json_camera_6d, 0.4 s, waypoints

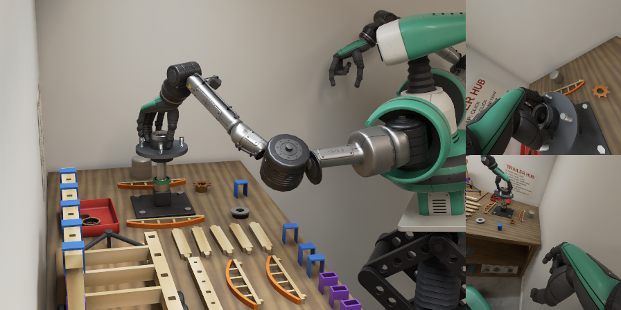R 337 -218 2042, -7 100 6, -99 -7 14, 36, tips 15 11 125, 15 82 126, 7 44 74, -10 40 66, -22 39 59. L -179 -35 1717, -11 95 29, 56 30 -78, 45, tips 17 -19 124, 24 -80 126, 3 -79 125, -13 -72 122, -27 -83 109. Base. Camera 1541, 2 -95 -31
{"right": {"position": [0.337, -0.218, 2.042], "rotation": [-0.143, 0.051, -0.988, -0.987, -0.073, 0.140], "gripper": 0.036, "thumb": [0.015, 0.011, 0.125], "index": [0.015, 0.082, 0.126], "middle": [0.007, 0.044, 0.074], "ring": [-0.010, 0.040, 0.066], "little": [-0.022, 0.039, 0.059]}, "left": {"position": [-0.179, -0.035, 1.717], "rotation": [0.824, -0.076, 0.562, 0.556, 0.298, -0.776], "gripper": 0.045, "thumb": [0.017, -0.019, 0.124], "index": [0.024, -0.080, 0.126], "middle": [0.003, -0.079, 0.125], "ring": [-0.013, -0.072, 0.122], "little": [-0.027, -0.083, 0.109]}, "base": [0.000, 0.000, 0.000]}

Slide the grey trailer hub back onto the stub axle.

{"right": {"position": [0.337, -0.219, 2.041], "rotation": [-0.143, 0.051, -0.988, -0.987, -0.074, 0.139], "gripper": 0.037, "thumb": [0.015, 0.011, 0.125], "index": [0.015, 0.082, 0.126], "middle": [0.007, 0.044, 0.074], "ring": [-0.010, 0.040, 0.066], "little": [-0.021, 0.039, 0.059]}, "left": {"position": [-0.178, -0.003, 1.727], "rotation": [0.825, -0.078, 0.560, 0.556, 0.292, -0.778], "gripper": 0.031, "thumb": [0.022, -0.071, 0.098], "index": [0.021, -0.045, 0.115], "middle": [0.004, -0.061, 0.120], "ring": [-0.013, -0.072, 0.122], "little": [-0.026, -0.082, 0.110]}, "base": [0.000, 0.000, 0.000]}
